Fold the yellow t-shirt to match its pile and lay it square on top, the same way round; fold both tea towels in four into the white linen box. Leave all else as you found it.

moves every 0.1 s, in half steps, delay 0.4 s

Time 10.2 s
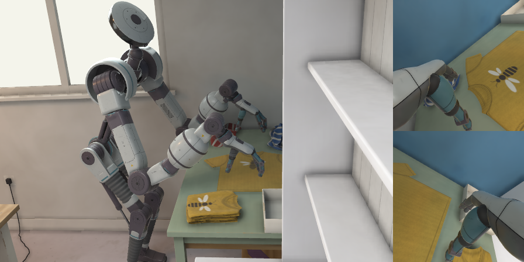C520 R538695644500600501597500474119t521486652i530630654m506630655e424709662 L561692764501600500403501526119t521514652i530370654m506370654e470712828

hold
R500492500e499492494 L500492500
R502476500500500498500e495474485 L502476500500500498500e499480496
R504454499e492452481 L504454499e499460494
R502442498500500498500e491438479 L502442500500500498500e499446494
R502432500e493432479 L500434500500500498500e501440496
R500440502e493436485 L500442500e497444497
R500450500500500498500e488440492 L502450500e492446500
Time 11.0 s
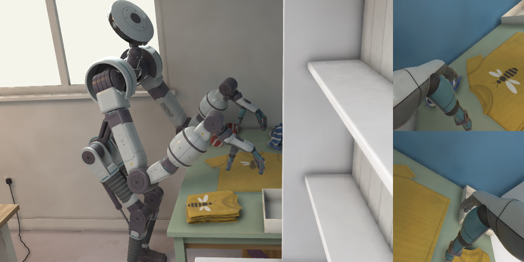C520 R539689644501600500597499474119t521486652i530630654m506630655e424704660 L561687763502600500403502526119t521514652i530370654m506370654e470708827

R500460500e485444495 L500458500e488446501
R500460500e485442495 L500458500e486446501
R498464500500500502500e482440494 L498466500e482448502
R496482501e477446497 L496482501500500502500e472452504
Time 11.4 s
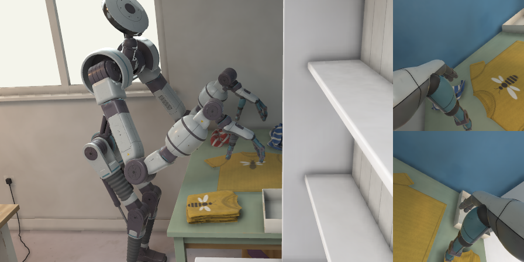C520 R539676644502600500597498474119t521486652i530630654m506630655e422691657 L561674763503600500403503526119t521514652i530370654m506370654e470695826

R494504501501500504500e473462498 L496502501501500504500e470468505
R496516501e481484498 L496514501
R498514500
hold
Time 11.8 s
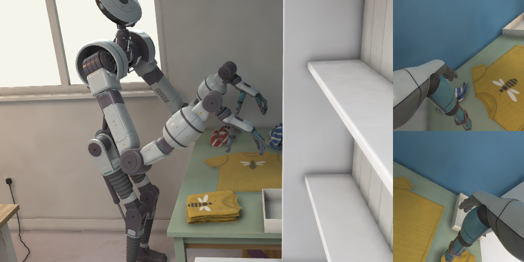C520 R539669644501600500597499474119t521486652i530630654m506630655e419678656 L561666763502600500403502526119t521514652i530370654m506370654e466684827

hold
hold
B500498500
B500493500
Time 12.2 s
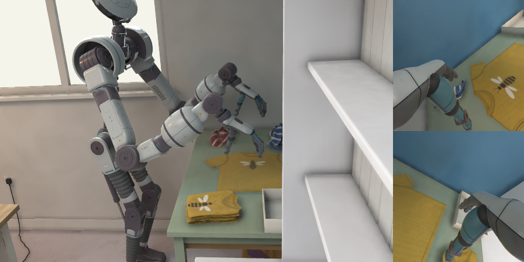C520 R538672644500600501597500474119t521486652i530630654m506630655e416677655 L561669763501600500403501526119t521514652i530370654m506370654e463683827

B500485500
B500478500
B500472500
B500468500
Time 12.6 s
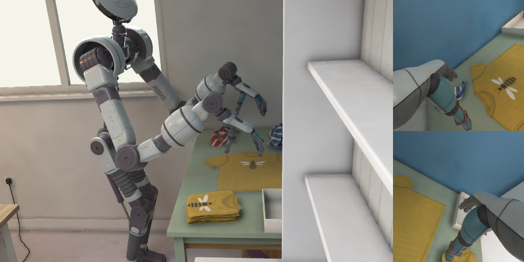C520 R538671643500600500597500474119t521486652i530630654m506630655e416676654 L560668763501600500403501526119t521514652i530370654m506370654e463683826

B500466500
B500466500
B500468500
B500472500
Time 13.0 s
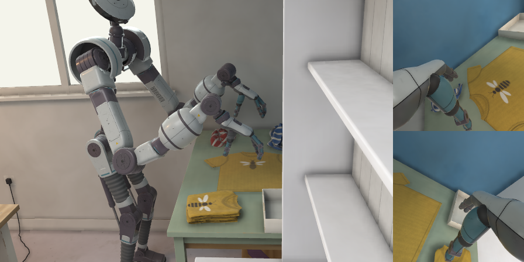C520 R535671632500600500597500474119t521486652i530630654m506630655e413676644 L558668752501600500403501526119t521514652i530370654m506370654e460683816

B500477500
B500483500
B500491500
hold
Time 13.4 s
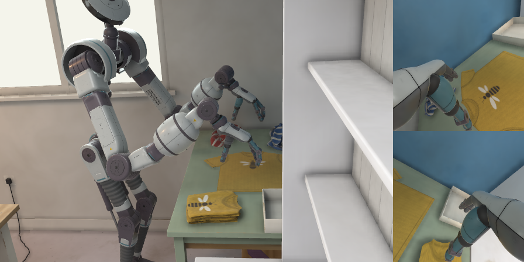C520 R532671619500600501597500474119t521486652i530630654m506630655e410676631 L554668738501600500403501526119t521514652i530370654m506370654e457683802

hold
hold
hold
hold
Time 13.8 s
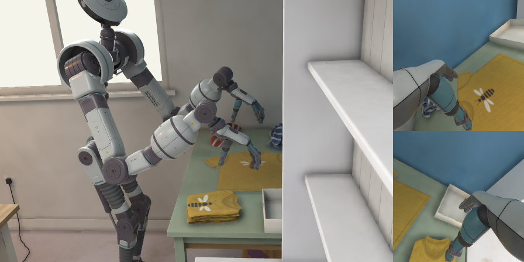C520 R531671614500600501597500474119t521486652i530630654m506630655e409676626 L553668734501600500403501526119t521514652i530370654m506370654e456683798

hold
R500500500
hold
hold
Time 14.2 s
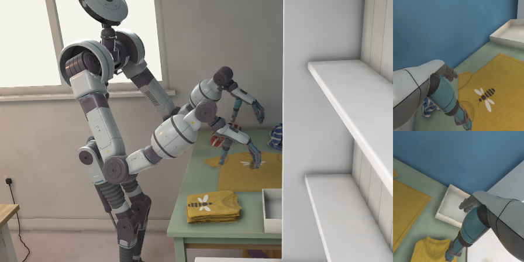C520 R531671615500600501597500474119t521486652i530630654m506630655e409676626 L553668735501600500403501526119t521514652i530370654m506370654e456683798

hold
R518506516500498500500t500501501i500499501m500498500 L513508505500498500500t500499500i500501500m500502500
R539512534t500505501i500495501m500495500 L527518510t500495501i500505501m500505500
R555522551500496500500t500508501i500492501m500492500 L538528516500496500500t500492501i500508501m500508500
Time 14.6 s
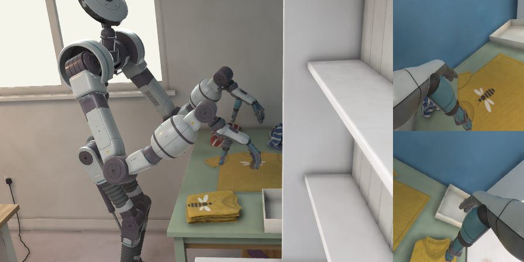C520 R531671615500600501597500474119t521486652i530630654m506630655e409676626 L553668735501600500403501526119t521514652i530370654m506370654e456683798

R562528558500496500500t500511501i500491500m500490500 L546534520500496500500t500490501i500509501m500510500
R565534561500494500500t500512501i500495499m500489500 L546542520500494500500t500490500i500510500m500511500
R567538559498494498500i500497498m500489500 L547546518500494500500t500490500i500510500m500511500
R564546555500494498500i500496499m500489500 L547550516500494500500t500490500i500510500m500511500
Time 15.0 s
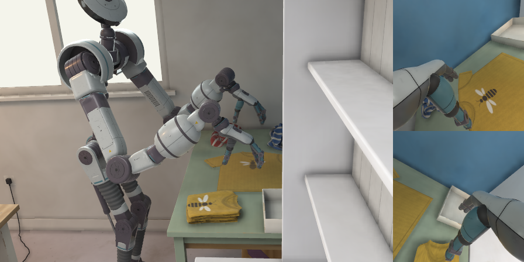C520 R537673621500600501597500476112t521490653i530621656m506625654e414676630 L558671736501600500403501524113t522509653i530376655m506375654e456683799

R561550554500494498500t500501498i500493499m500489500 L547554518500494498500t500489500i500510500m500511500
R561556552500494498500t500504499i500491500m500489500 L547560518500494498500t500489500i500510500m500511500
R559560550500494498500t500508500i500490500m500489500 L545566517500494498500t500489500i500510500m500511500
R555564545500494498500t500510500i500489500m500489500 L544568515500494498500t500490500i500510500m500511500
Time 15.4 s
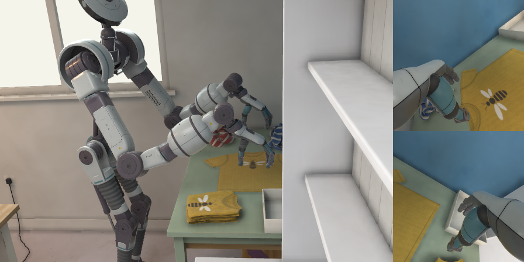C520 R551682633499600500598501480090t521503654i530615655m506611654e423676637 L567681740499600501402499520086t522496653i530389655m506389654e457682799

R552570541500494498500t500511500i500489500m500495500e521488503 L544572513500494498500t500491500i500505500m500505500
R545570535499494496500t500510500i500490500m500495500e516488496 L540570512t500498500i500505500m500505500
R536566523t500510500i500495500e512494508 L533564509500496498500t500498500i500504500
R525556519502496498500t500501500m500498500e509500514 L524554505t500502500i500501500m499500500
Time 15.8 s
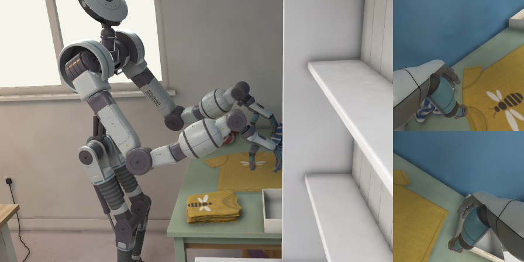C520 R564694644499600500599501484069t522510654i530602655m506597655e430675645 L577695744499600500401499516059t522482653i530402655m506403654e458682799

R520542514t500510499i500492499m500495499e508496500 L517542504500498498500t500493499i500505499m500502499
R510524506t500501500i500498500m500499500e502496491 L509522502t500499500i500501500m500501500
Rt500502500i500499500 L502506500t500498500i500502500m500501500
Rt500499500i500503500 Li500499500
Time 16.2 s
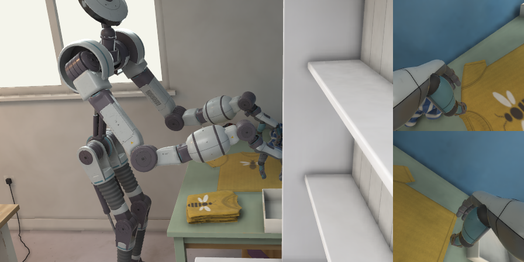C520 R572708649499600500599501487052t522521654i530593655m506592654e434673646 L584708746499600500401499513051t522479653i530407655m506407654e458682798

Rm500501500
hold
hold
R498510502 L498510500
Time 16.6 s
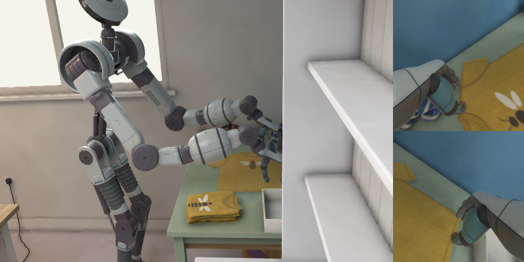C520 R573711650500600500599500488047t521524653i530591654m506591654e434672645 L585711746500600500401500513047t522476653i530409655m506408654e458682798

R497520505 L496518501
R495526507 L494526501500498500500
R497522507 L496522501
R499520506 L496522499
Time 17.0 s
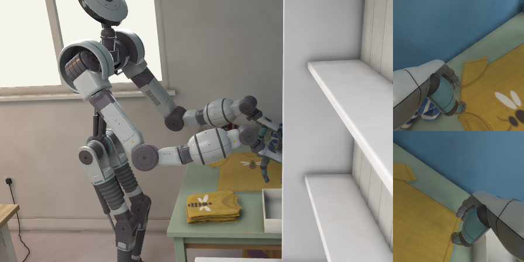C520 R573711650500600500599500488047t522524653i530592654m506592654e434672645 L585712746500600500401500513048t522476653i530408654m506408654e458682798

R499518504 L496518499
R498510502
L500502500
L500500500
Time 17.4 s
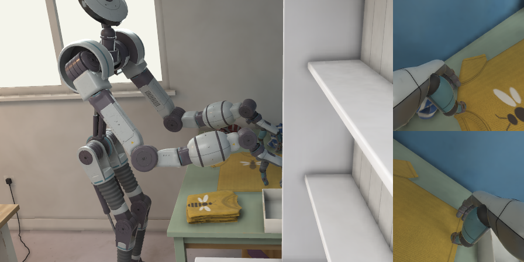C520 R572717652500600500599500488047t522524653i530592654m506592654e433674646 L584716746500600500401500512048t522476653i530408654m506408654e456683798

hold
hold
R500502500 L500502500
R500506500 L500506500
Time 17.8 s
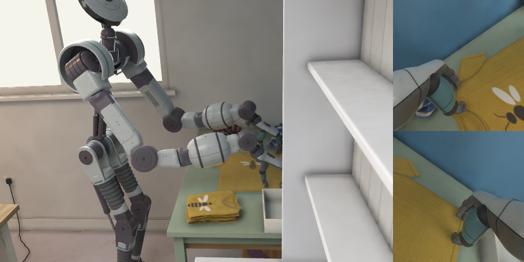C520 R572718652500600500599500488047t522524653i530592654m506592654e432674647 L584718746500600500401500512048t522476653i530408654m506408654e455683798

R500508500 L500508500
R500508500 L500508500
R500506500 L500506500
R500508500 L500508500
R500508500 L500508500
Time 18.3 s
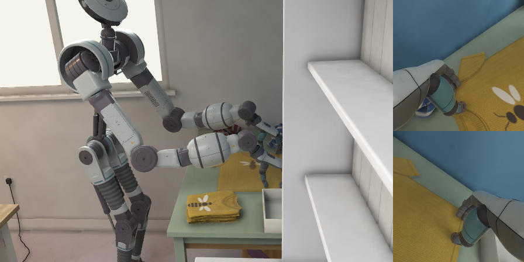C520 R572719652500600500599500488047t522524653i530592654m506592654e432674647 L584719746500600500401500512048t522476653i530408654m506408654e455684798

R500508500
hold
R500510500
L500510500
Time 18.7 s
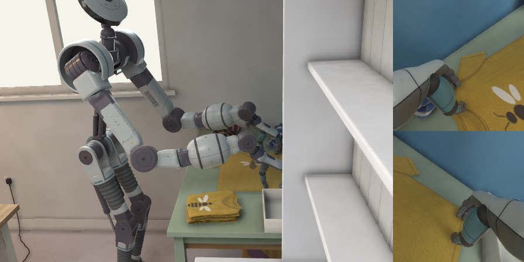C520 R572719652500600500599500488047t522524653i530592654m506592654e432674647 L584719746500600500401500512048t522476653i530409654m506408654e455684797

R500508500i501500501 Lt499499500
hold
R502508500t500500501 L502508500
hold
Li501499501
Rt500502500i500497500m500499501 Lt500498500i501501500m500501500
Rt500505499i500493499m500496500 Lt500495500i500504500m500505500
R502506500t500506500m500495500 Li500505500
Ri500494500m500495500 Lm500505500
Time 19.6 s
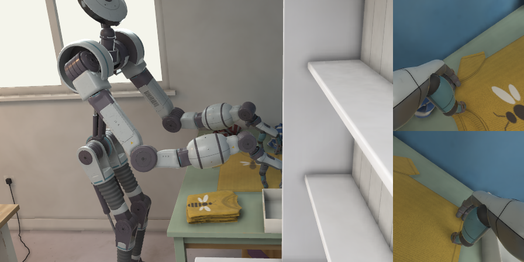C520 R572719652500600500599500487047t521524654i530592655m506592654e432674647 L584719746500600500401500512047t521476653i530408654m506408654e455684797

Rt500505500i500496500m500495500 L502506500500500500500t500495500i500505500m500505500
Rt500506500i500496500m500495500 Li500505500m500505500
R500508500t500506500i500495500m500495500 L500508500t500495500i500505500m500505500
Rt500506500i500495500m500495500 Lt500495500i500505500m500505500
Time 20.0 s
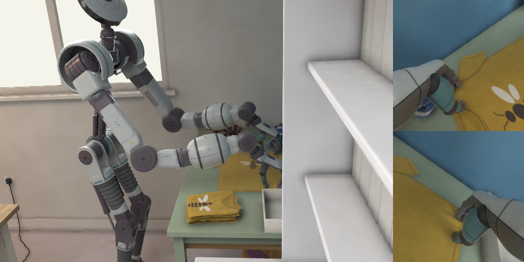C520 R572719652500600500599500488037t521528654i530585654m506587654e432674647 L584719746500600500401500512040t521473653i530412655m506413654e455684797

Rt500506499i500495500m500495500 Lt500495500i500505500m500505500
Rt501507499i500495500m500495500 Lt501495500i500505500m500505500
Ri500495500m500495500 Lt501494500i500505500m500505500
Rt500505500i500494500m500495500 Lt500494500i500506500m500505500
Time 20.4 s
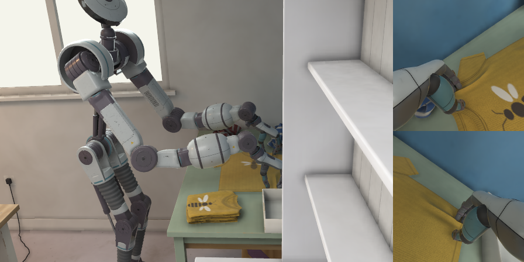C520 R572719652500600500599500488027t521533654i530580655m506581655e432674647 L584719746500600500401500512030t521469653i530418655m506419654e455684797

Rt500504500i500494500m500495500 Lt500494500i500506500m500505500
Rt500504500i500494500m500495500 Lt500493500i500506500m500505500
R500510498t500505500i500494500m500495500 Lt500493500i500506500m500505500
Rt500505500i500493500m500495500 Lt500493500i500506500m500505500
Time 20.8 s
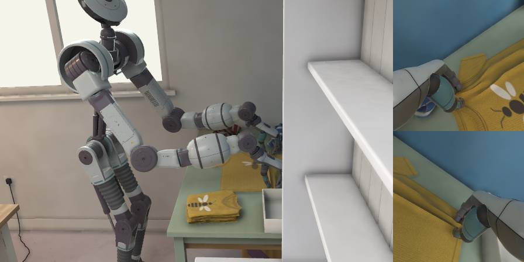C520 R572719652500600500599500488015t521539653i530574655m506574655e432674647 L584719746500600500401500512019t521465654i530424655m506426654e455684797

Rt500505500i500493499m500495500 Lt500492499i500507499m500505500
Rt500506500i500493499m500495500 Lt501491499i500507499m500505500
Rt500506500m500494500 Lt501496499i500506499m500506500
Rt500503499i500497499m500499499 Lt501495498i500503499m500501499
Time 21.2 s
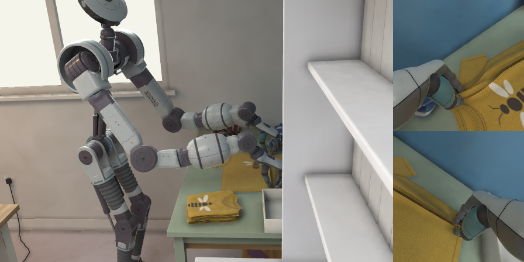C520 R572719652501600500599499488004t522543653i530567656m506568655e432674647 L584719746500600500401500512007t521459654i530431655m506432655e455684797

Rt501515495i499489496m500495497 Lt502483495i499509496m501505497
R500510498t502526490i498482492m500491495 Lt503472490i499516493m501508495
Rt503534486i498477490m501489495 Lt504465486i499521491m501511495
hold
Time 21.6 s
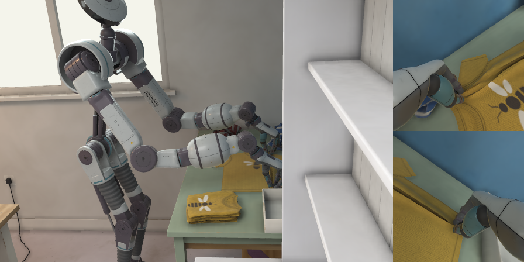C520 R572719652500600500599500488000t522545654i530564655m506564655e432674647 L584719746500600500401500512001t521457654i530436655m505436655e455684797

R502508498
L500510502
hold
R500510500
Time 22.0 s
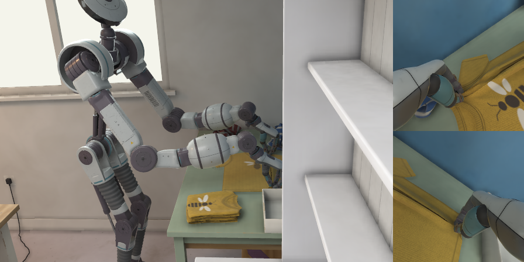C520 R572719652500600500599500488000t521550653i529559654m506563654e432674647 L584719746500600500401500512000t520455654i527436655m506438654e455684797

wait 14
R502498498 L502500502
R502486498 L502488502
R503474497 L504472501
R504462499 L504462501
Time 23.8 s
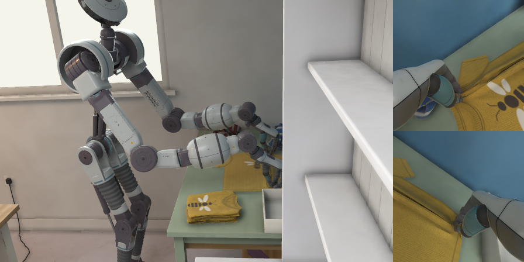C520 R572719652500600500599500488000t521549653i530560654m507562654e432674647 L584719746501600500401501512000t519455654i526436655m506438654e455684797

R502458500 L502460500
R502460500 L500462500
R502466500498500502500 L502464500500500502500
R502470500 L504470501
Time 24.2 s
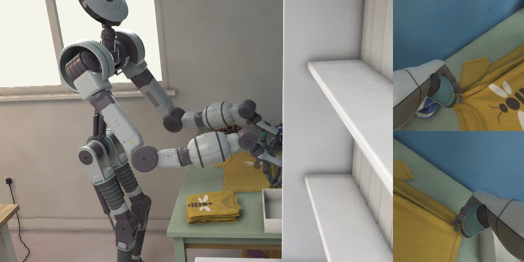C520 R573714652500600500599500488000t521549653i530560654m507562654e433674646 L585714746501600500401501512000t519455654i526436655m506438654e456683797

R500478500 L502478502
R502482500 L500484500
L500490500
R500498500
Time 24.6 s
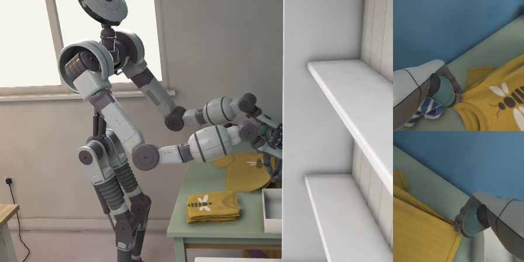C520 R573706652500600500599500488000t521549653i530560654m507562654e435672645 L585706746500600500401500512000t519455654i526436655m506438654e459681797

hold
hold
L500500500
hold
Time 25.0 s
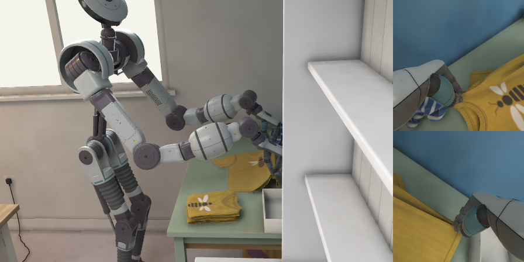C520 R573703652499600500599500488000t521549653i530560654m507562654e436671645 L585703746500600500401500512000t519455654i526436655m506438654e460681797

R500496498 L500496500500502500500
R504480499500500498500 L502480500
R508460498499500496500 L508460500499500496500
R510446498499500496500 L512444499
R511438495501500496500 L514438499501500496500
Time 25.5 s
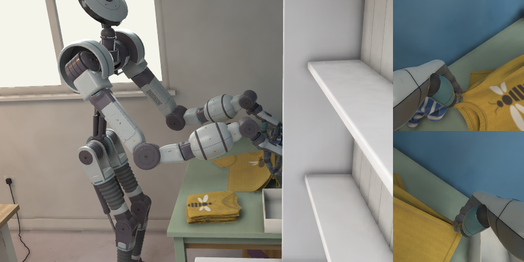C520 R573703652499600500599501488000t521549653i530560654m507562654e436671645 L585703746500600500401500512000t519455654i526436655m506438654e460681797

R516434496501500494500 L516432498501500494500
R520432496499500494500 L518434498499500494500
R520432498499500494500 L520434499499500494500
R522432497499500494500 L522432499501502494500
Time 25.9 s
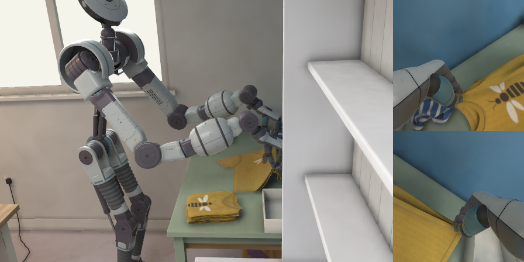C520 R576692651503600500599497488000t521549653i530560654m507562654e438669644 L588692746503600500401503512000t519455654i526436655m506438654e463678797

R524434497499500494500 L524432497501502494500
R525436494499500494500 L526434496499500494500
R525436494501500494500 L528436496499500494500
R527436494500500492500 L530436495499500494500
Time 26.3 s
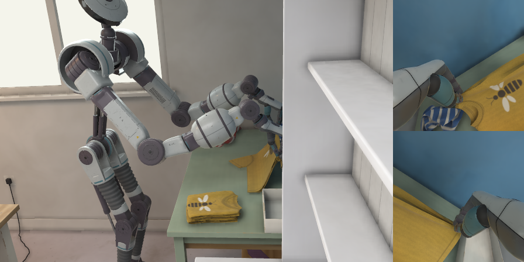C520 R580677651508600499599492488000t521549653i530560654m507562654e443664643 L592678745508600499401508513000t519455654i526436655m506438654e469674796

R532434495498500492500e527462482 L530436495498500492500
R534436496498500492500e528454471 L532436497500500492500
R536438494498500492500e529452473 L536438496500500492500
R538442494500500492500 L539440493498500492500
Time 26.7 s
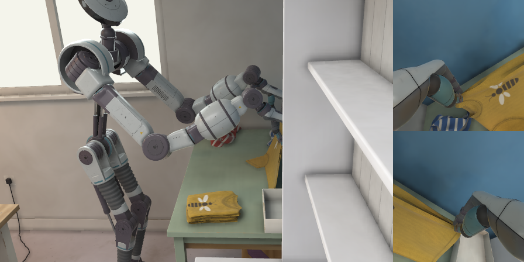C520 R586664650512599499598488488000t521549653i530560654m507562654e449659642 L598664744512599499402512513000t519455654i526436655m506438654e476669794

R541442493500500492500 L541444493498500492500
R544444494500500492500 L544446494500500492500
R548448495498500492500e532450495 L548450495500500492500
R550454495499500494500e531442483 L552454494498500492500
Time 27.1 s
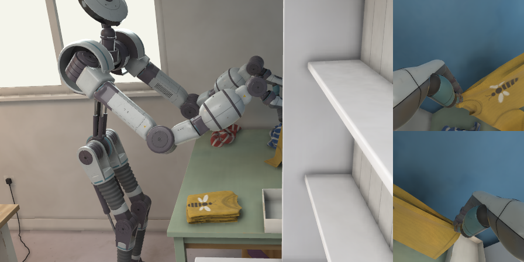C520 R594650648518598498598482488000t521549653i530560654m507562654e455649638 L606650743517598498402517513000t519455654i526436655m506438654e483662792

R549460491499500494500e528446489 L550460493499500494500
R544472494499500494500 L543470492499500494500
R538478496499500494500 L538476494
R528482498 L528484498499500496500
